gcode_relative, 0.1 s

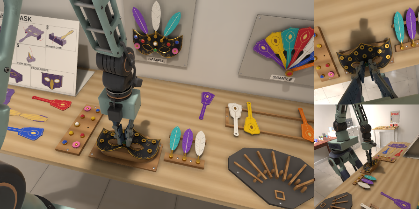R 378 -57 73, 0 0 -100, -2 -100 0, 14. Camera -31 -232 615, 73 14 -67, 21 -98 3

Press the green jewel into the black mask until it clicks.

G91 G1 X0.1 Y0.0 Z1.0 A-0.2 B-0.4 C0.0 S28.9
